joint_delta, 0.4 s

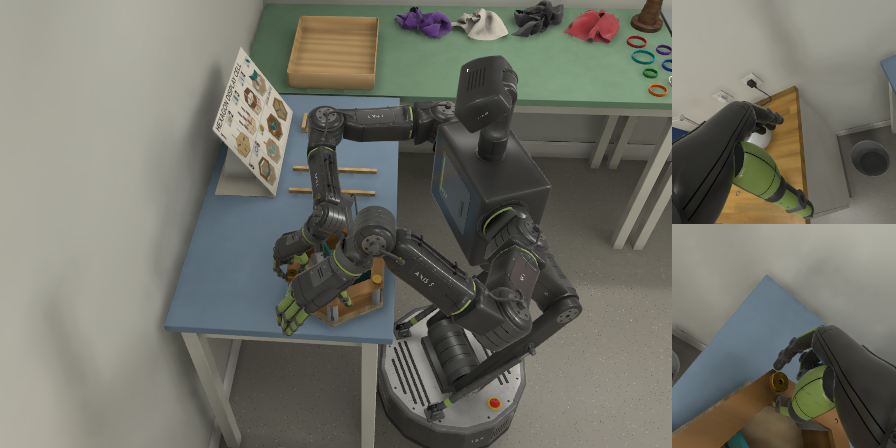R joints 96 12 -97 94 59 -92 103, 523 1 967, 0 0 -100, 94 -34 0, 16, tips 7 24 124, 24 66 125, 7 45 67, -10 41 60, -21 40 54. L joints 125 50 -81 74 87 -97 23, 523 342 1286, -1 0 -100, -100 0 1, 96, tips 15 12 123, 21 -106 124, 4 -106 125, -13 -107 122, -28 -104 102. Torso joints 407. Base. Camera 621 955 2207, -15 -65 -75, -97 26 -3

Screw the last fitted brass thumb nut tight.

R500500500500500500500484t502519499i500481496m500500501r500500501l501500501 B500500500
